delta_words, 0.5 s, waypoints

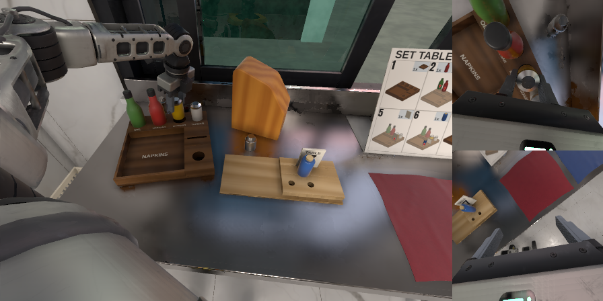R 383 217 63, 23 90 37, 85 0 -53, 110. L -164 376 559, -21 97 12, 50 0 86, 41. Base. Head 32 47. Camera 472, 0 73 68, 100 0 0

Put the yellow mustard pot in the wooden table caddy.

R right 0 L right 1 down 11 near 2 tipaway 0 close 6 B500500500 E499499
